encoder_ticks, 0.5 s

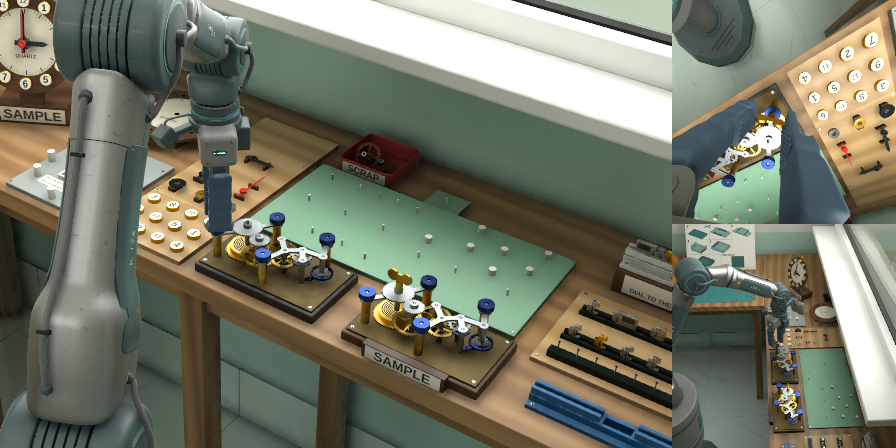R joints -9 25 98 0 57 71, 569 90 71, 0 0 -100, 88 48 0, 34. Torso joints 25. Base. Camera -617 -439 934, 79 24 -56, 32 -95 5
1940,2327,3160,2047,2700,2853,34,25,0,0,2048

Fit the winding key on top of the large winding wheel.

1941,2320,3146,2047,2724,2775,26,25,0,0,2048
